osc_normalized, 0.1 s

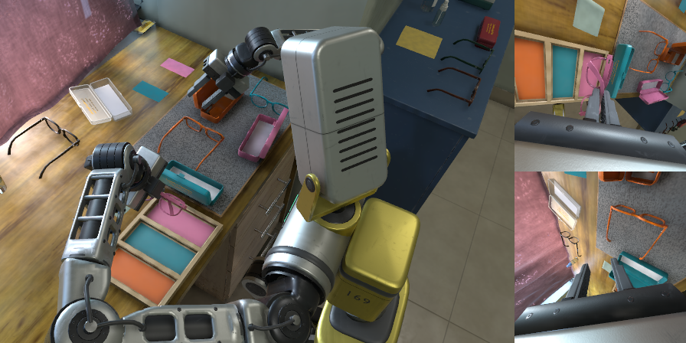R 448 -230 186, 55 38 -74, -72 -22 -66, 38. L 392 51 170, -4 -42 -90, -8 -90 43, 6. Base. Camera 33 500 961, 19 -59 -78, -90 -42 10

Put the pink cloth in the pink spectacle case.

[0.088, -0.108, -0.017, 0.090, 0.024, -0.181, 0.30, 0.011, 0.118, 0.001, 0.187, -0.014, -0.004, 1.00, 0.000, 0.000, 0.000]
